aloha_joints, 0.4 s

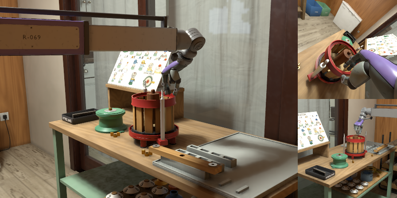R joints 3 88 296 36 -91 -100, 809 67 220, 5 0 -100, -10 99 -1, 22, tips 15 29 122, 24 66 123, 6 66 123, -9 32 79, -18 32 70. Torso joints 696. Base. Camera -13 -948 456, 56 80 -20, 82 -58 -2
[0.054, 1.529, 0.296, 0.636, -1.590, -1.751, 0.24, 0.015, 0.029, 0.122, 0.024, 0.066, 0.123, 0.006, 0.066, 0.123, -0.009, 0.032, 0.079, -0.018, 0.032, 0.070, 0.696, 0.000, 0.000, 0.000]

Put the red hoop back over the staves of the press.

[0.046, 1.503, 0.286, 0.636, -1.564, -1.760, 0.24, 0.015, 0.029, 0.122, 0.024, 0.066, 0.123, 0.006, 0.066, 0.123, -0.009, 0.032, 0.078, -0.018, 0.032, 0.070, 0.696, 0.000, 0.000, 0.000]
